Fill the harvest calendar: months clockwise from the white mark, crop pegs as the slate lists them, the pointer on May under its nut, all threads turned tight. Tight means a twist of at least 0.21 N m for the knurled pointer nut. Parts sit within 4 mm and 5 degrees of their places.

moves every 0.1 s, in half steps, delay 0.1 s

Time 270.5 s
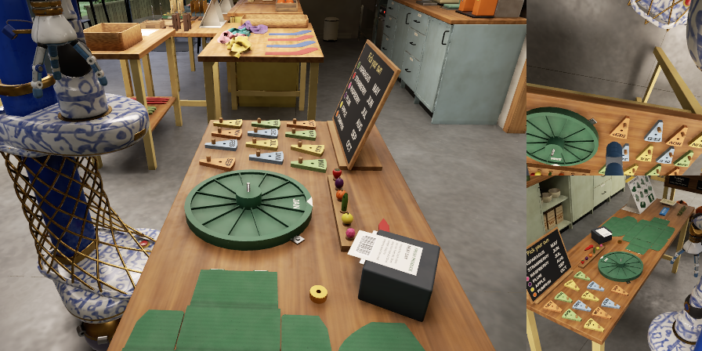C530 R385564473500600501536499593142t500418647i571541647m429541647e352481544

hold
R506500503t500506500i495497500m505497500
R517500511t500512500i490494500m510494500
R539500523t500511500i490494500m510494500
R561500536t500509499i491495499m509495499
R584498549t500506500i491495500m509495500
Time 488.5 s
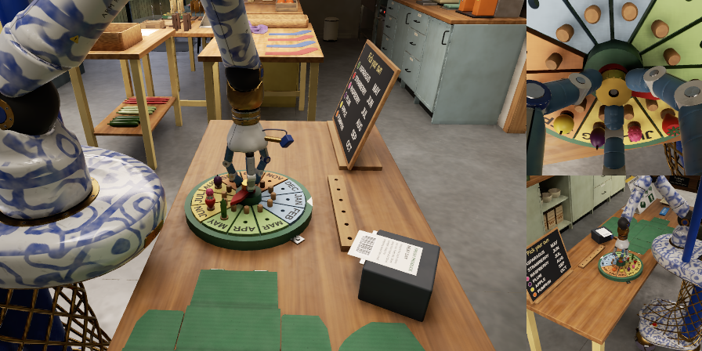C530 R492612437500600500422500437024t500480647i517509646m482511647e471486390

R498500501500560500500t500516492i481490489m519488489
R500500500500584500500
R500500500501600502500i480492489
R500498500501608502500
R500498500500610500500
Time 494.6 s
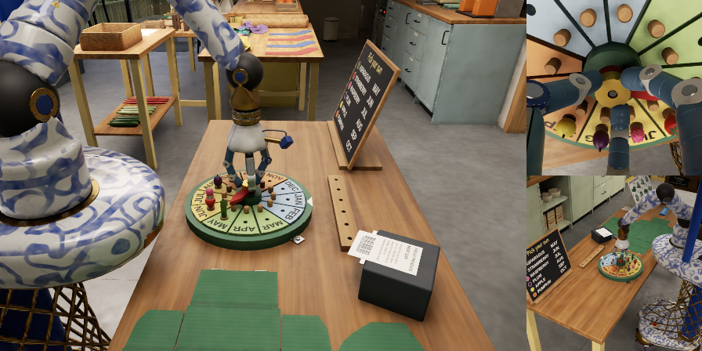C530 R492612437500600500419500441024t500480647i517505646m485516646e437489441

Rt500498499i500502499m497500499
R498498501t500495499i504505499m494501499
Rt500493500i506508500m492501500
R498496501i507509500m494499500
R500484500i503505501
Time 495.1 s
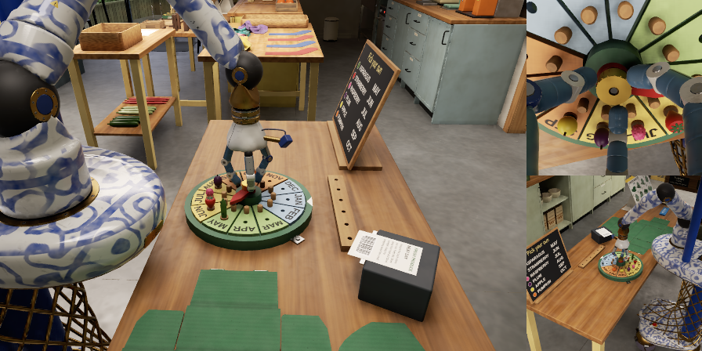C530 R492612437500600500419500441036t500474646i522510645m478516646e437489441

R500464500m499499500
R499436498
R499412498t500496500i503501500m497501500
R500396500t500491500i508504500m492504500
R500388500t500487500i511507500m488506500e449460463
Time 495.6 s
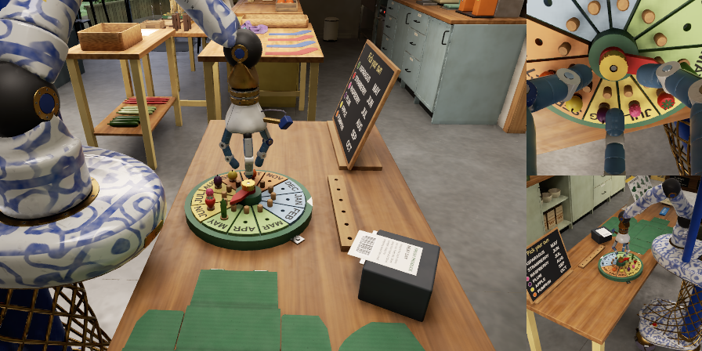C530 R491599437501600501419501441043t500470646i526515646m475515646e430482437

R500390500t500490500
R500400500i505503500
R502426499
R502454499
R500478500
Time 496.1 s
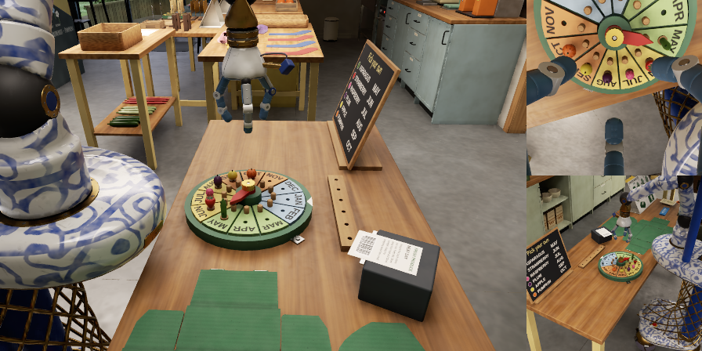C530 R491572437500600501419501441069t500457646i536521646m463521646e419472426

R500494500
hold
hold
hold
hold
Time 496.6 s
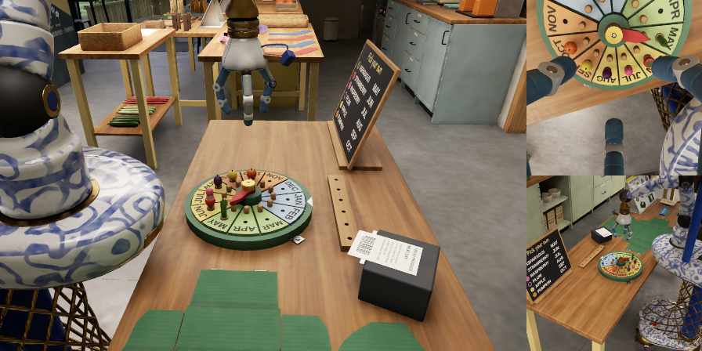C530 R492570437500600500419500441069t500457646i537521646m463521646e419472425

hold
hold
hold
hold
hold
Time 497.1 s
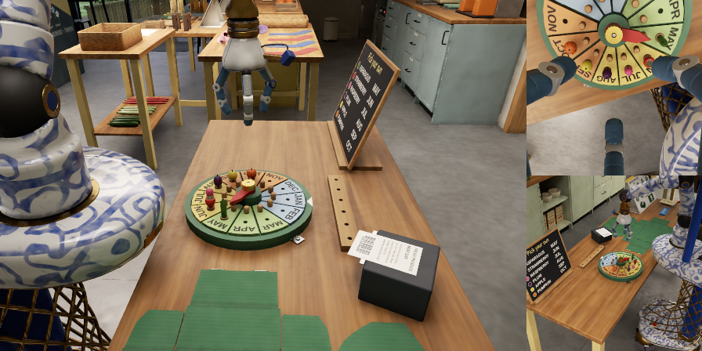C530 R492570437500600500419500441069t500457646i537521646m463521646e419472425

hold
hold
hold
hold
hold
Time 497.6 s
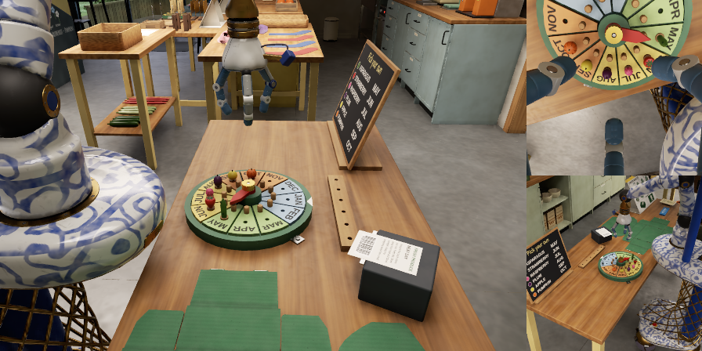C530 R492570437500600500419500441069t500457646i537521646m463521646e419472425

done
